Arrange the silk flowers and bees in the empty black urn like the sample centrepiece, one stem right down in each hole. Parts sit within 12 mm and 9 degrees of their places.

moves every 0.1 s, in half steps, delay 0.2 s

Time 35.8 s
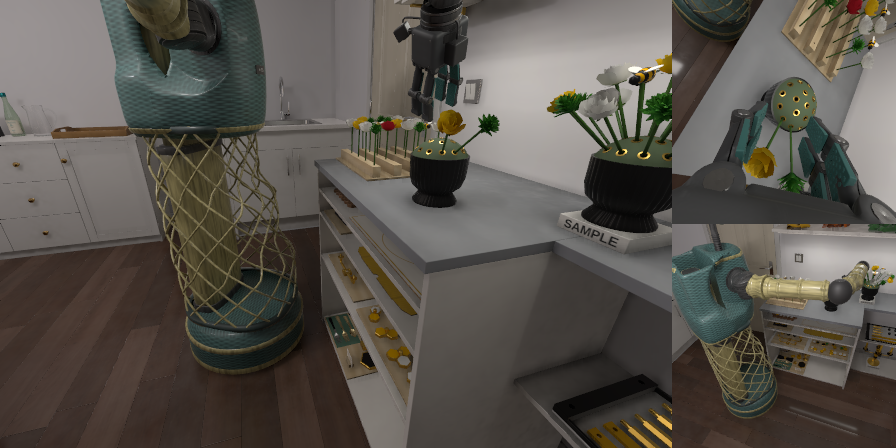C524 R551508421519588544583462541053e423442376

R520508597466510503500
R521510600466512503500
R522508603466512503500
R522508605464512502500
R522508603464512502500
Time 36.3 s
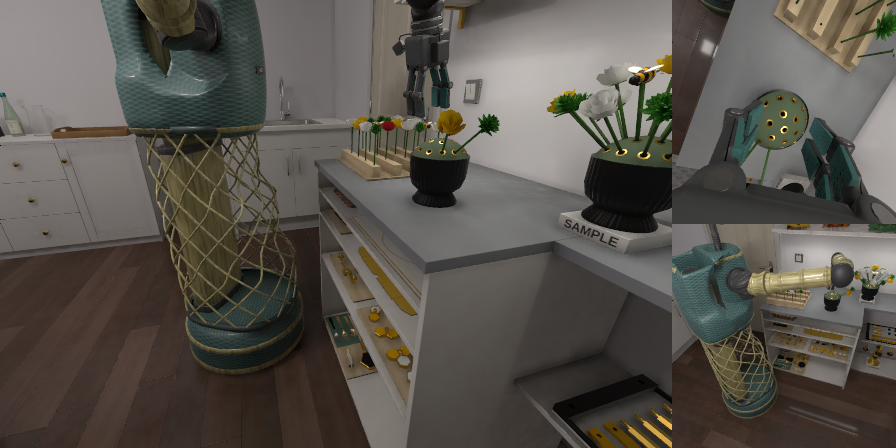C524 R557511448519598511588479541062e444429385

R522510603465512501500e613454584
R523510604466512499500e613460593
R523510604466512499500e615460608
R523508604466510499500e611462620
R523508601466510499500e604472627
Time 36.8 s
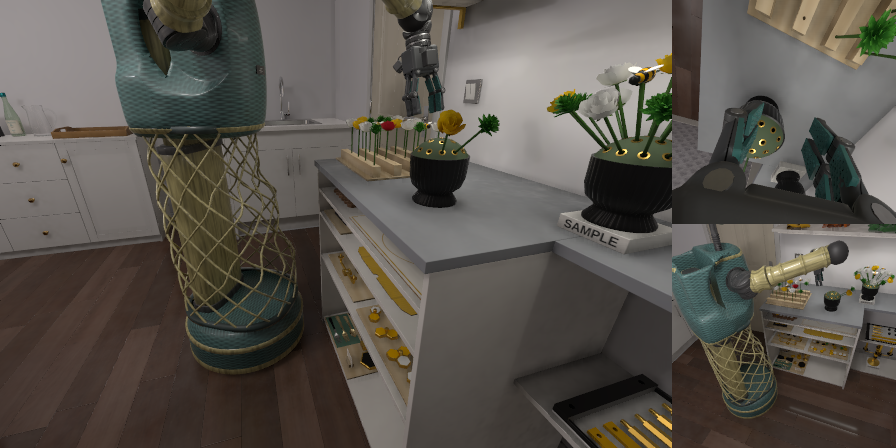C524 R564513476518596476593492536062e475416410

R521508600466510499500e599480636
R521510595467510497500e590488640
R519508580472508496500e570496619
R513504561479506497500
R505500531
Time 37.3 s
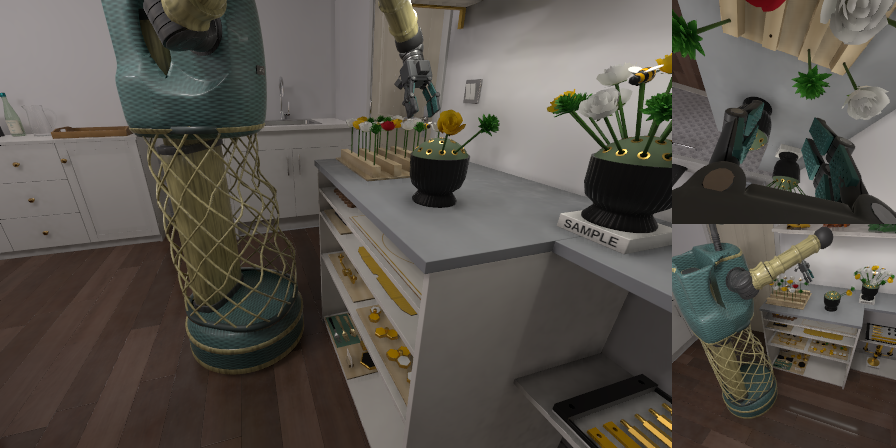C524 R570516502516584447596500528062e499411445

R499500509
hold
hold
hold
hold
